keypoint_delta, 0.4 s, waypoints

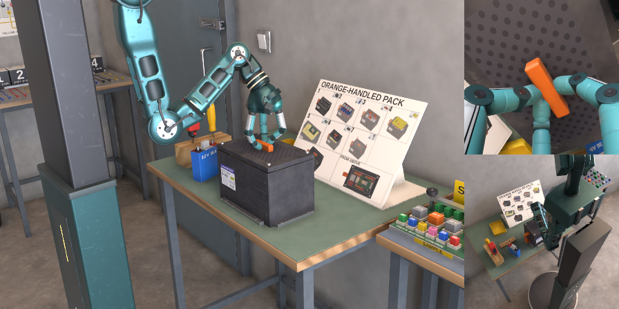R 61 452 1279, -1 100 -1, -89 0 45, 10, tips 0 -8 145, 19 11 150, -8 4 146. Base. Camera 630, -2 35 94, 100 7 0

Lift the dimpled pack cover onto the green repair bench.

R499481499498499504507499500t500512492i465480474m521488483 B500500499
